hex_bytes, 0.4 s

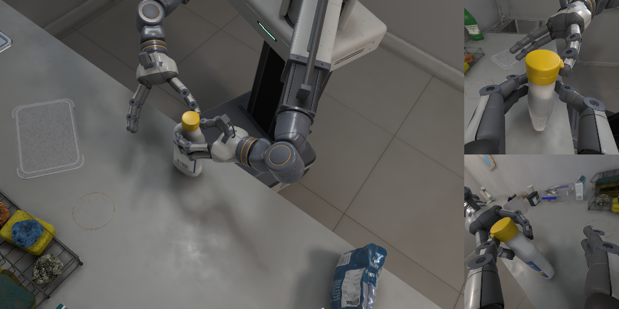R -56 761 563, 21 34 -92, -94 32 -10, 126, tips 0 -77 145, 12 74 147, -12 74 147. L 4 774 542, -75 41 52, 57 1 82, 35, tips 0 26 145, 12 -24 147, -12 -27 147. Camera 1780, 11 84 53, 99 -13 0

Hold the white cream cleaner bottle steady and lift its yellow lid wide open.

87C7E87E880080080000080080080080080080080080080080181580381680F824D7B800800800800800800800800800
